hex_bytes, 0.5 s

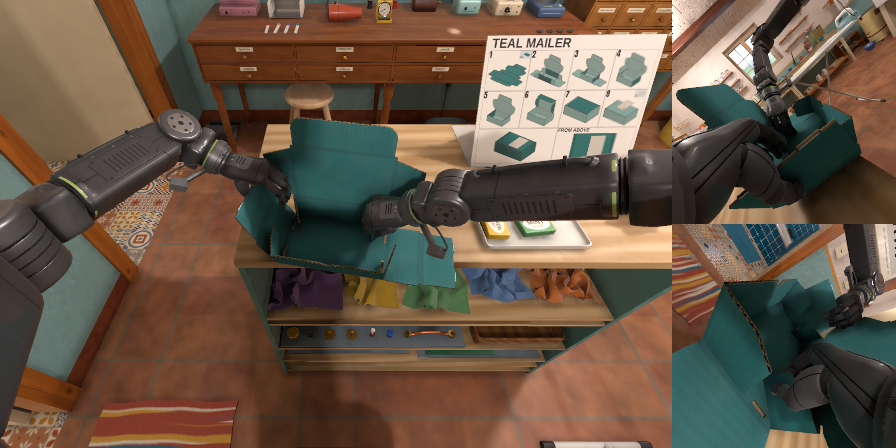R 85 516 412, 2 93 36, -99 -3 14, 0, tips 18 39 102, 17 48 106, 4 40 104, -10 36 99, -21 39 91. L -130 458 437, 34 94 -5, -93 34 14, 41, tips 14 -13 104, 18 -66 105, 4 -67 105, -11 -67 102, -24 -68 91. Base. Head 0 50. Camera 1376, 0 77 64, 100 0 0

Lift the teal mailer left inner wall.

800800800800800800FFF80080080080080080080080080080080080080080080080080080080080080092E7F480180880183C7F780083B7F980083E80080086B801800800800800800
